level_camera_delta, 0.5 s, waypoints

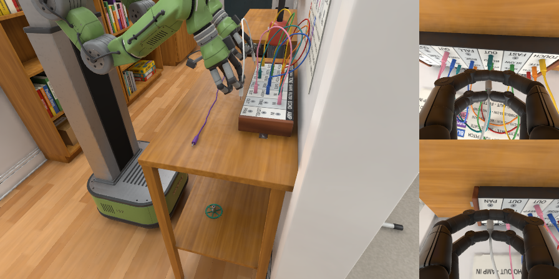R 64 308 621, 49 86 -13, 24 2 97, 0, tips 19 -4 131, 18 5 131, -18 11 130, -18 -8 130. L 130 300 866, 63 69 -34, 36 12 92, 0, tips 18 5 131, 18 -4 132, -18 -9 130, -18 9 130. Base. Camera 1183, -3 61 79, 100 4 0

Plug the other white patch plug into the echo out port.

R564505483500501499500t500519484i500470474m500473479r500527479 L504498492494493495500t500481484i500529474m500526479r500473478 B500500500
